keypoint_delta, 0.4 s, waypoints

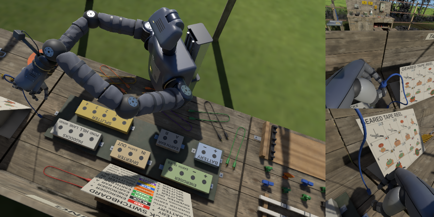R -563 967 494, 12 74 -66, -98 0 -18, 16, tips 15 25 124, 15 69 125, 6 44 74, -10 40 66, -21 39 59. L -487 680 410, -63 74 22, 33 0 94, 2, tips 15 -35 124, 16 -59 126, 6 -45 63, -10 -43 56, -22 -42 51. Base. Camera 1081, 8 90 43, 100 -9 0

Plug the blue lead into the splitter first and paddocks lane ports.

R477551456500502502491500500t499500500i499501500m500500500r500500500l500500500 L500500500499500496502500504t501489496i502511496m500500500r500500500l501501500 B500500500
